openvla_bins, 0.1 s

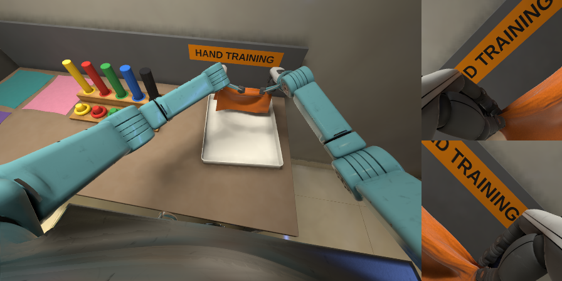R 246 -220 682, 2 25 97, 7 -97 25, 2, tips 13 32 124, 21 45 124, 4 53 124. L 41 -233 690, 2 25 97, -7 96 -25, 0, tips 19 -46 123, 21 -59 126, 5 -46 123. Base. Head 9 57. Camera 1413, 0 -54 -84

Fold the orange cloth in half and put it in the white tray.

128 128 128 128 128 128 0 128 128 128 128 128 128 128 128 128 128 128 128 128 128 128 0 128 128 128 128 128 128 128 128 128 128 128 128 128 128
